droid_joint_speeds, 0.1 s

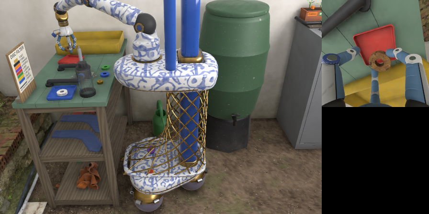R joints 27 66 -19 49 18 68 19, 580 -356 893, -1 -1 -100, 49 -87 0, 64, tips 0 -47 147, 31 17 145, -33 17 147. Torso joints 569. Base. Camera -33 1415 1528, 2 -85 -53, -100 0 -3

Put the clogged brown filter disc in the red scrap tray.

[0.03, 0.32, 0.05, -0.09, 0.03, -0.23, 0.00, 0.65, 0.000, 0.000, 0.000, 0.000, 0.000, 0.000, 0.000, 0.000, 0.000, 0.000, 0.000, 0.000, 0.00]
